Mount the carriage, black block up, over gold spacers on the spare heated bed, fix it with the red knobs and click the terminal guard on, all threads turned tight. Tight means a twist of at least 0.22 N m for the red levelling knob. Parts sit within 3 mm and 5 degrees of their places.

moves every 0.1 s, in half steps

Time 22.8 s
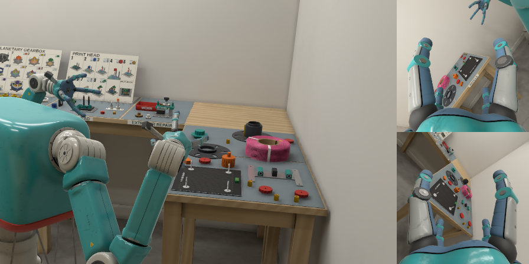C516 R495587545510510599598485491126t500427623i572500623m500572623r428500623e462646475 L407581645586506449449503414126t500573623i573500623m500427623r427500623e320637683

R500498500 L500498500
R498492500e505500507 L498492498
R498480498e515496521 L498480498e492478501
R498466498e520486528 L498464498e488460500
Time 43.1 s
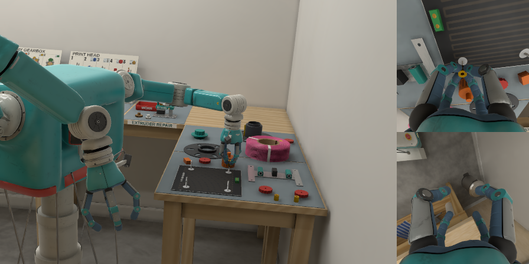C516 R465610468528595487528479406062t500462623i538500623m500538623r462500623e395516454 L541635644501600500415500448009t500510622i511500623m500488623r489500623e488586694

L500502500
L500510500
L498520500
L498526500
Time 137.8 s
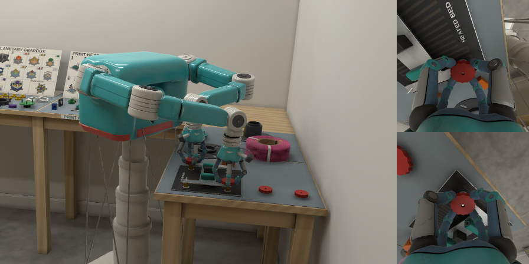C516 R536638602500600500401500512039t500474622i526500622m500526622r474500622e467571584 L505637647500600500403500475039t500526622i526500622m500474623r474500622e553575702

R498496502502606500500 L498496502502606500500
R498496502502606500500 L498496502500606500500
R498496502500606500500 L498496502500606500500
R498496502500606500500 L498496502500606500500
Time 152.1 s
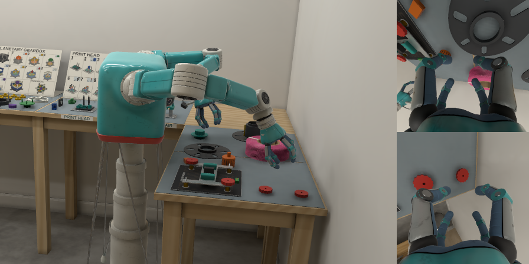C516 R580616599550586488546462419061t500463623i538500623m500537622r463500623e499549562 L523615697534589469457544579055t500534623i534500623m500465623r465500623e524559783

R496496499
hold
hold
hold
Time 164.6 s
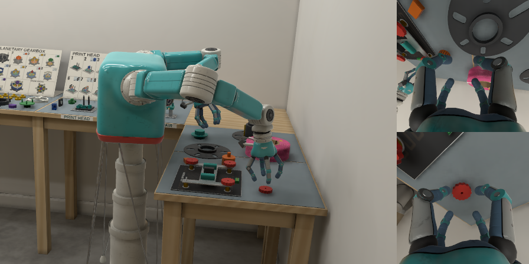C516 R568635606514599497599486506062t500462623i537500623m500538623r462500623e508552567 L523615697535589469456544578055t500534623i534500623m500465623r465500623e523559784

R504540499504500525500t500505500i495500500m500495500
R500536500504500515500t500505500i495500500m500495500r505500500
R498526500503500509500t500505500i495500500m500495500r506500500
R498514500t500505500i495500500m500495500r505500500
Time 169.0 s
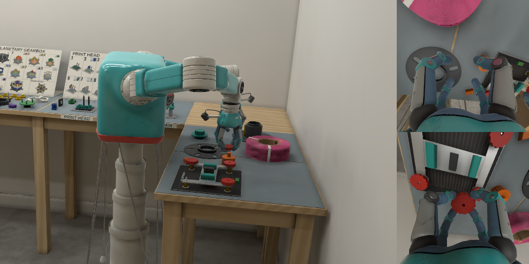C516 R536617632500600500562500578039t500475623i526500623m500527623r474500623e506544568 L545615688512599489588484455055t500534623i534500623m500465623r465500623e524580763

L518498491494408513500
L518498491496408513500e502484478
L518498491496408512500e501480480
L517498493498408510500
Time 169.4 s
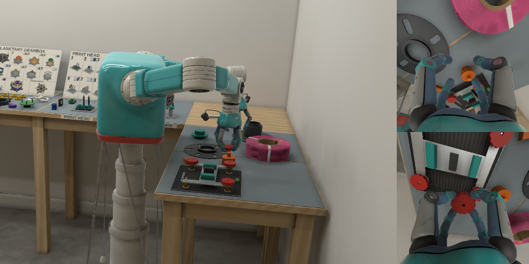C516 R536617632500600500562500578039t500475623i526500623m500527623r474500623e506545568 L549615686508599493597493523055t500534623i534500623m500465623r465500623e524577758

L517500493498408510500
L518500491498406510500
L518500491501406508500
L518500491501408508500
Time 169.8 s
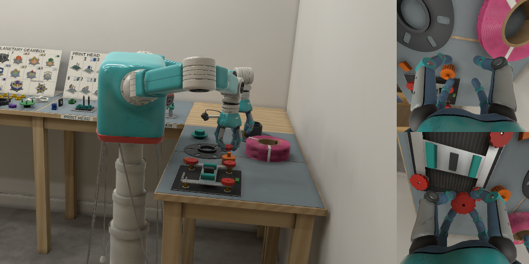C516 R536617632500600500562500578039t500475623i526500623m500527623r474500623e506545568 L553616684504600497559500580055t500534623i534500623m500465623r465500623e523577751

L515500492501414506500
L513502494503422505500
L509502493503442505500
L505500495502462502500
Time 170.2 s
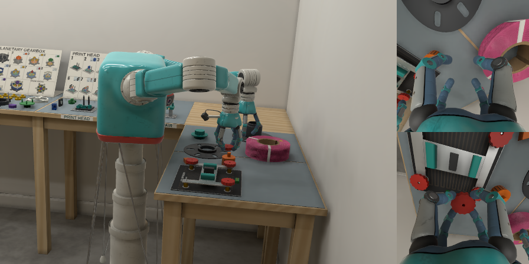C516 R536617632500600500562500578039t500475623i526500623m500527623r474500623e506545568 L556617683500600500507500600055t500534623i534500623m500465623r465500623e522576745

L500498498500482500500
hold
L498498502500500500500
hold
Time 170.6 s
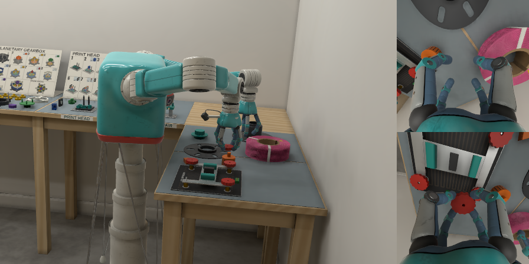C516 R536617632500600500562500578039t500475623i526500623m500527623r474500623e506545568 L557617683500600500499500600055t500534623i534500623m500465623r465500623e521576745

B500500499
B500500492
B500500478
R496498497 L498498498 B500500461
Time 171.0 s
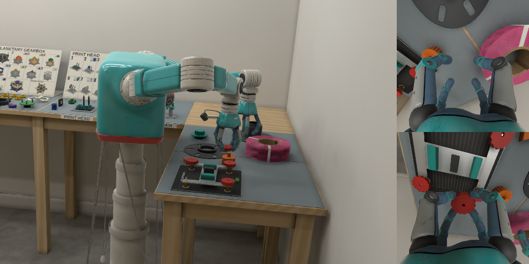C516 R534617630500600500564500577039t500475623i526500623m500527623r474500623e503545567 L557617680500600500501500600055t500534623i534500623m500465623r465500623e523576743

L497496495 B499498448
R498498498 B499497440
B500495433
R498498500 B500493429
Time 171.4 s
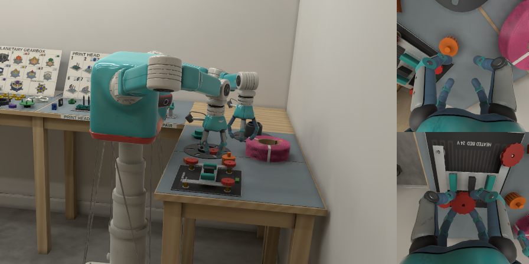C516 R520617616500600500577500564039t500475623i526500623m500527623r474500623e478545560 L551617662500600500519500598055t500534623i534500623m500465623r465500623e529576730

L498498498 B500491435
R500498500 B499488442
B499486452
B500484463
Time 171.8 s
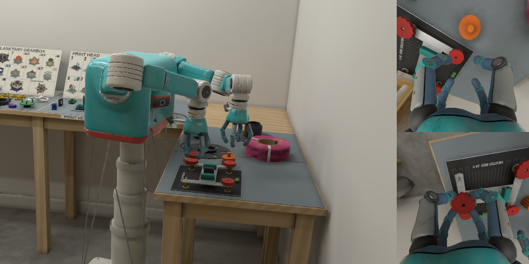C516 R505617606500600500587499550039t500475623i526500623m500527623r474500623e454545558 L544617645500600500536500593055t500534623i534500623m500465623r465500623e534576716

L500498502 B500483477
R502496500
hold
L498496502
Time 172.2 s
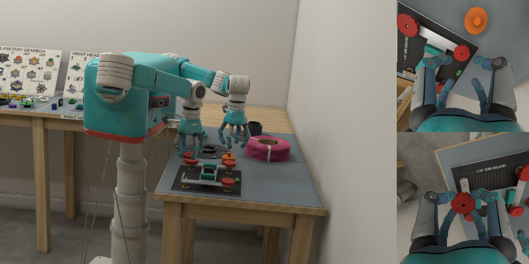C516 R502617604500600500589500546039t500475623i526500623m500527623r474500623e449545558 L542617642500600500539500592055t500534623i534500623m500465623r465500623e534576713

hold
R500498502
R500498502
hold
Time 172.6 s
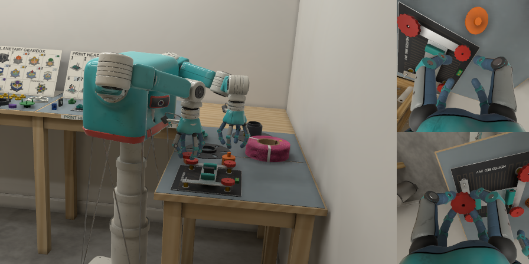C516 R502617604500600500589500546039t500475623i526500623m500527623r474500623e448545558 L541617642500600500540500592055t500534623i534500623m500465623r465500623e534576713

hold
hold
hold
R497506504498500498500 L497506504496500497500 B500500500
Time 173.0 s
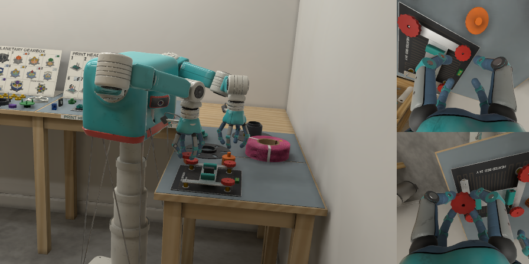C516 R501617604500600500589500546039t500475623i526500623m500527623r474500623e448545558 L541617642500600500540500592055t500534623i534500623m500465623r465500623e534576713

R495518505499498496500 L495516507494502497500
R490538509 L490534511496504497500
R501554508500496500500 L502552511
R507552505499496504500 L505550507504502503500
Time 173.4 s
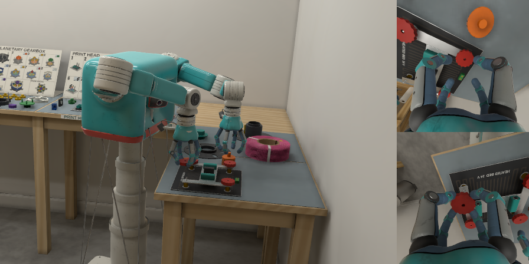C516 R500626605502600500588499547039t500475623i526500623m500527623r474500623e449548558 L540625643502600498542502591055t500534623i534500623m500465623r465500623e536581716

R502534502 L499532504506502503500
R496514501502500502500 L493512503
R494502501502500500500 L494502501
hold
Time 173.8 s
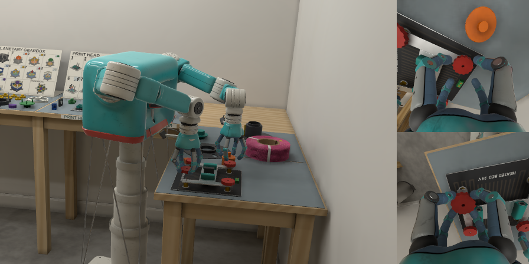C516 R501631606500600500588500548039t500475623i526500623m500527623r474500623e453551558 L540629644500600500542500591055t500534623i534500623m500465623r465500623e535583716

L500498498
R498496500 L498496498500502500500
R496496499
hold
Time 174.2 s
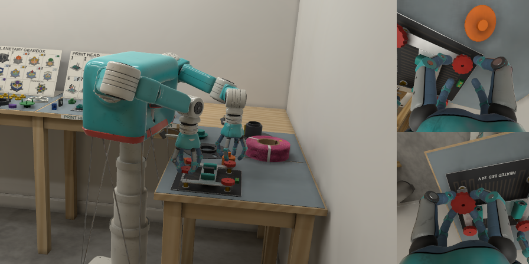C516 R501630606500600500588500548039t500475623i526500623m500527623r474500623e453551558 L541629644500600500543500590055t500534623i534500623m500465623r465500623e535583716

R498498500
R498502500 L498498500
R498508500
R498512500
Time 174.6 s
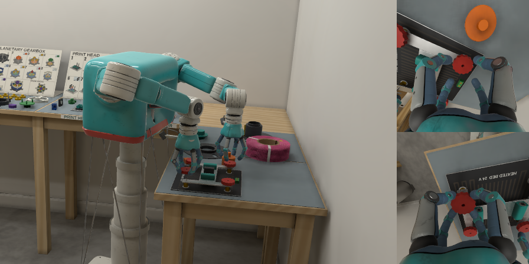C516 R501632605500600500587500548039t500475623i526500623m500527623r474500623e453551558 L541629644500600500543500590055t500534623i534500623m500465623r465500623e535583716

R498514500
R500512500
R500510500
R498508500
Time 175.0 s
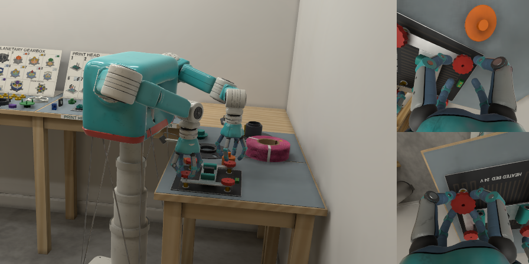C516 R501634605500600500587500548039t500475623i526500623m500527623r474500623e454553558 L541629644500600500543500590055t500534623i534500623m500465623r465500623e535583716

R498506500
hold
hold
hold
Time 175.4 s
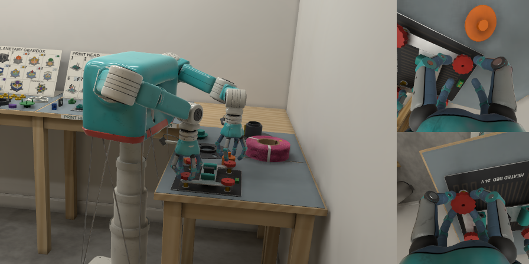C516 R501636605500600500588500548039t500475623i526500623m500527623r474500623e454554558 L541629644500600500543500590055t500534623i534500623m500465623r465500623e535583716

L498504502
L498510502
L500520500
L500524500t500497500i496500500m500504500r504500500
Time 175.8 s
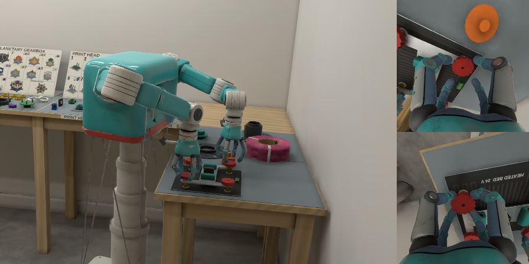C516 R501636605500600500587500548039t500475623i526500623m500527623r474500623e454554558 L541632644500600500543500590055t500534623i534500623m500465623r465500623e534584716

L498520500t500496500i495500500m500505500r505500500
L498514500i495500500r505500500
Lt500496500i495500500m500505500r505500500
Rt500516494i475499488m500477490 Lt500496500i495500500m500505500r505500500
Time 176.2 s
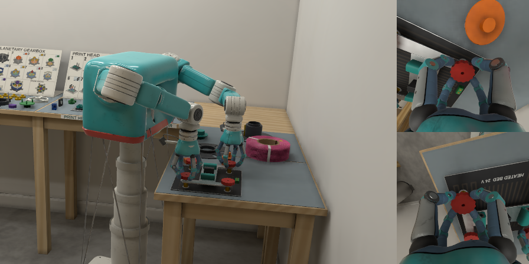C516 R501636605500600500587500548039t500475623i526500623m500527623r474500623e454554558 L541636644500600500543500590047t500530623i530500623m500470623r470500623e534586716

Lt500496500i495500500m500502500r505500500
Lt500496501i501500500m500499500r499500500
Lt500495499i491500497m500510497r509500497
Lt500489495i481500492m500520492r519500492
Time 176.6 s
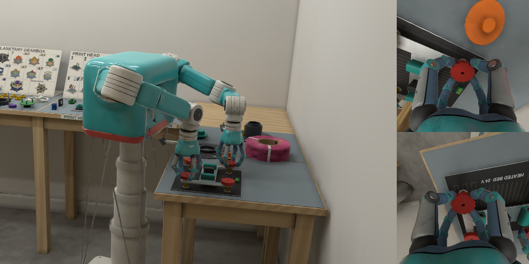C516 R501636605500600500587500548039t500475623i526500623m500527623r474500623e454554558 L541636644500600500543500590043t500527624i528500623m500471623r472500623e534586716

Lt500484492i474500488m500527488r526500488
hold
Lm500524489
L496496499
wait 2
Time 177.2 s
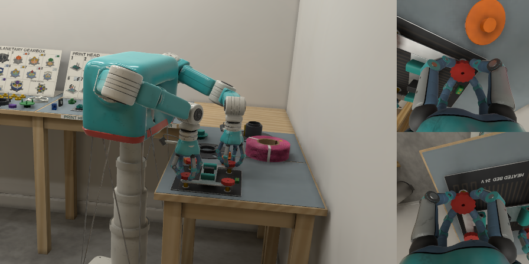C516 R501636605500600500587500548039t500475623i526500623m500527623r474500623e454554558 L541636644500600500542500591040t500526622i526500623m500473623r473500623e534586716

R498502502
R497506504498508500500 L496498499500508500500
R498504502500546500500e508500503 L496498499500544502500
R498500502500586500500 L498498500500584502500
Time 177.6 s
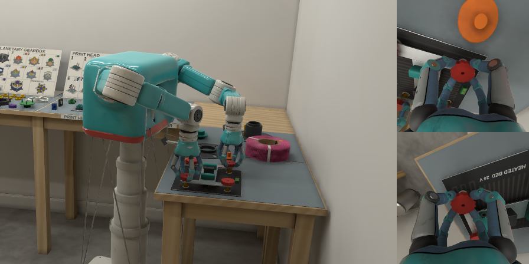C516 R501637605500600500596500527039t500475623i526500623m500527623r474500623e455554558 L541636644500600500562500579040t500526622i526500623m500473623r473500623e534586716

R498500502500604500500 L496498499500604500500
R498500502502606498500 L496498499500608500500
R498500500502608498500e498502500 L496498499500608502500
R498500500502610500500 L496498499500610502500
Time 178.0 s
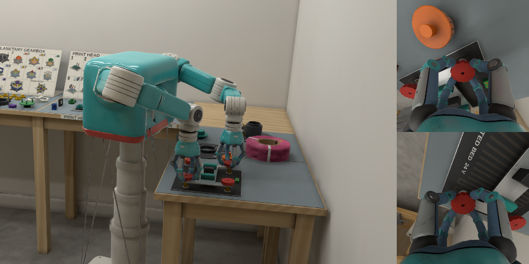C516 R501637606500600500586500449039t500475623i526500623m500527623r474500623e454554558 L541636644500600500599500511040t500526622i526500623m500473622r473500623e535583716

R498500500500610500500 L496498501500610502500
R498500500500608498500 L496498501500610500500
R498500500500608498500e498502500 L496498501500610500500e502498502
R498500500500610500500 L496498501500608502500
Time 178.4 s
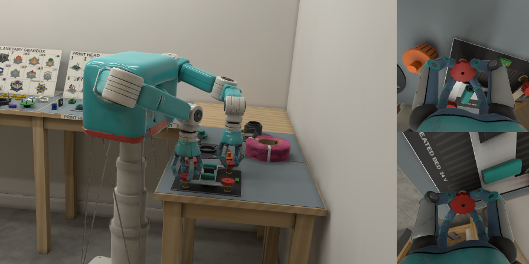C516 R501637606500600500523500403039t500475623i526500623m500527623r474500623e454555557 L541636643500600500577500436040t500526622i526500623m500473622r473500623e535582716

R496500499502608500500 L496498501500606502500
R496500499502608498500 L496498501500608500500
R496500499500610500500e498500498 L496498501500610500500
R496500499500608500500 L496498501500610502500
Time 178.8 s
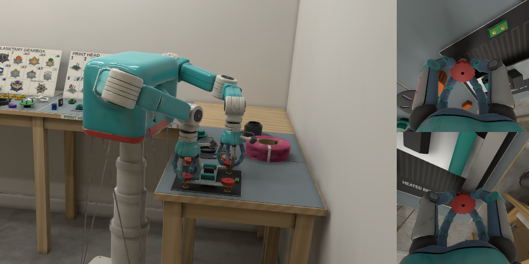C516 R501637606500600500454500411039t500475623i526500623m500527623r474500623e454556557 L541636643500600500517500401040t500526622i527500623m500473622r474500623e536580716

R496500499500608500500 L498498502500608502500
R496500499500608500500 L498498502500608500500
R496500499500608500500e502500500 L498498502500608500500
R496500499502608500500 L498498502502606500500
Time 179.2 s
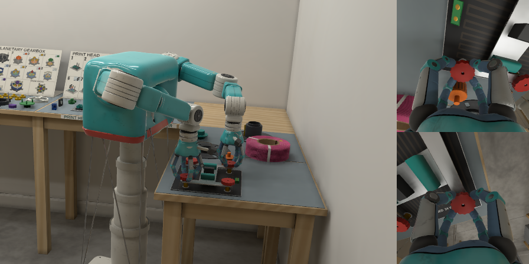C516 R501637606500600500402500482039t500474623i526500623m500527623r474500623e454556557 L541636643500600500432500426040t500526622i526500623m500473622r474500623e536578716

R496500499502610500500 L498498502500608500500
R494500499500608500500 L498498502500606500500e501502504
R496500499500608500500 L498498502500606500500
R496500499500608500500e498500498 L498498502500606500500
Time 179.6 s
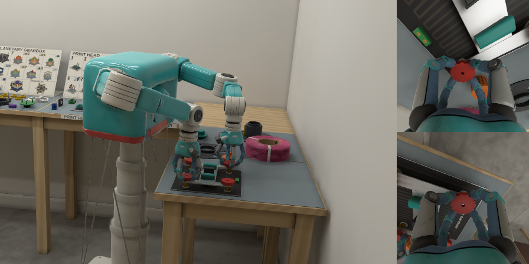C516 R501637606500600500414500551039t500474623i526500623m500527623r474500623e454558557 L541636643500600500401500487040t500526622i526500623m500473622r474500623e536578716

R496500499502608500500 L498498502500608500500
R496500501502608500500t500517492i476499488r525499488 L498498502500608500500
R496500501500608500500 L498498500502608500500
R496500501500608500500t500513495i481499492m500483494r519499492e502502500 L498498500502608500500t500488495i482500493m500518493r518500493
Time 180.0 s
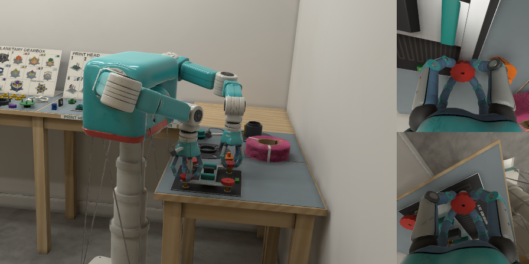C516 R501637605500600499487501599039t500475623i526500623m500527623r474500623e454558557 L541636644500600500429500570040t500526622i526500623m500473622r473500623e536576716

R496500501502608500500t500504499i493500498m500494498r507500498 L498498500500608502500t500496498i493500498m500506498r507500498
R496500501502600500500t500499500i501500500m500501500r499500500 L498498500500600502500t500501500i501500500m500499500r499500500
R496500501500562500500t500498500i502500500m500502500r498500500 L498498500500562500500t500502500i502500500m500498500r498500500
R496500501500522500500t500497500i503500500m500503500r497500500 Lt500503500i503500500m500497500r497500500
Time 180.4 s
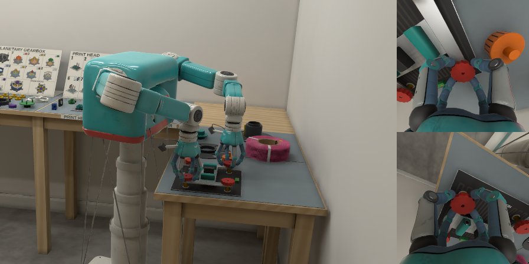C516 R501637606500600499544501590043t500472623i528500623m500529623r471500623e453559557 L541636644500600500479500598045t500528622i528500623m500470623r471500623e536576716

Rt500496500i504500500m500504500r497500500 Lt500504500i504500500m500496500r497500500
Rt500494500i505500500m500505500r495500500 L498496500500500500500m500497500
Rt500496500m500503500 Li503500500r498500500
Lt500501500r498500500
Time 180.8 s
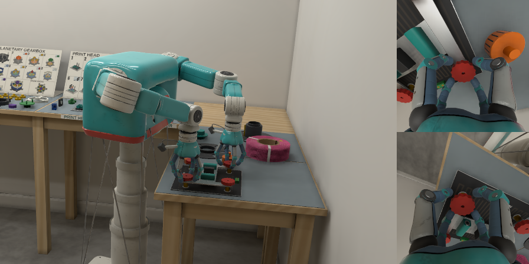C516 R501637606500600500544500590053t500467623i533500623m500533623r466500624e453559557 L540636643500600500479500598051t500532622i532500623m500467623r468500623e536576716

R500496500500492500500r499500500 L500498502500492500500t500501500m500499500
R500496500500454500500 L500498502500454500500i501500500
R500498500500414500500e502492502 L498498502500414498500t500501501r499500500e500510502
R498498500498394500500 L498498500500394498500
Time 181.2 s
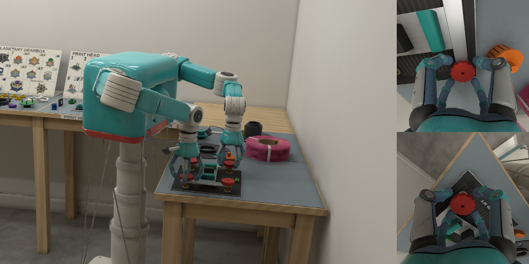C516 R501637605500600500503500600053t500467623i533500623m500533623r466500624e453558557 L540636644500600500440500580053t500533623i533500623m500467623r467500623e536576716

R498496502498390500500 L498498500500390500500
R498496502500390500500 L500496500500388500500
R498498500500390500500e502496502 L498498502500390498500
R498498500498388500500 L498498502500390498500
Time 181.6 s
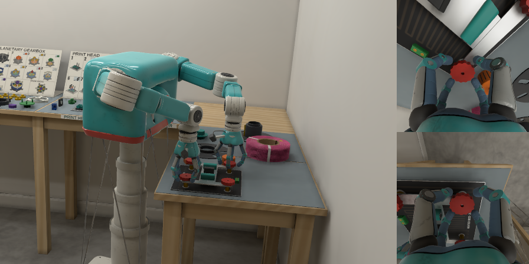C516 R501637605500600500428500569053t500467623i533500623m500533623r466500624e453558557 L540636644500600500400500509053t500533623i533500623m500467623r466500623e536577716

R500498502498390500500 L498496502500390500500
R498498502500390500500 L500496500500390500500
R498498500500390500500e502494502 L500498500500390498500
R498498500498390500500 L498498500500390498500
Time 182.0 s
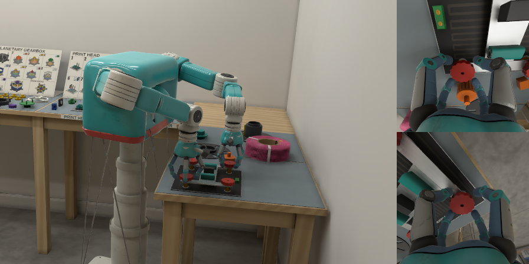C516 R501637605500600500400500494053t500467623i533500623m500533623r466500624e454557557 L540636643500600500425500433053t500533623i533500623m500467623r466500623e536578716

R500496502498390500500 L498496502500390500500e500512502
R500496502498390500500 L498496502500390500500
R498498500500390500500 L498498502500390498500
R498498500500390500500e502494502 L498498500500390498500
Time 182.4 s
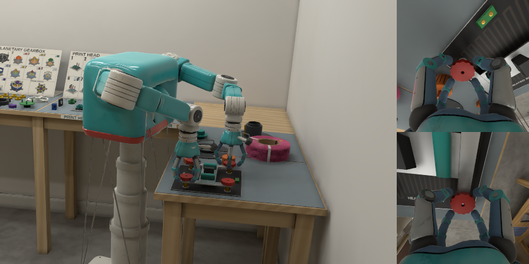C516 R501637605500600500437500422053t500467623i533500623m500533623r466500624e454557557 L540636644500600500499500400053t500533623i533500623m500467623r466500623e536580716

R498498500498388500500 L498498500500388498500
R498496502498390500500 L500498500500390500500
R498498500498390502500 L500498500500390500500
R500498500498390502500e504494503 L498496502500390498500e496514499
